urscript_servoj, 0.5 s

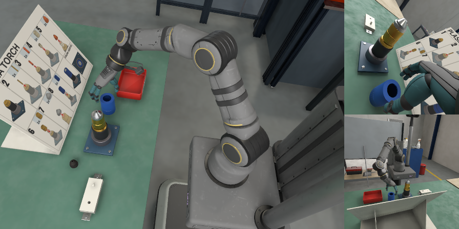R joints 46 37 12 85 36 57 -100, 497 -200 94, 0 0 -100, 73 69 0, 67, tips 13 0 104, 18 79 105, 3 79 106. Torso joints 565. Base. Camera 304 345 815, -5 -57 -82, -99 -9 12
servoj([0.8021, 0.6460, 0.2038, 1.4887, 0.6265, 0.9975, -1.7442])
rq_move(44)
set_thumb([0.013, 0.000, 0.104])
set_index([0.018, 0.079, 0.105])
set_middle([0.003, 0.079, 0.106])
set_torso([0.565])
set_base([0.000, 0.000, 0.0000])

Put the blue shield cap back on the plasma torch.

servoj([0.8059, 0.6803, 0.2066, 1.4542, 0.6116, 1.0252, -1.7759])
rq_move(43)
set_base([0.000, 0.000, -0.0002])
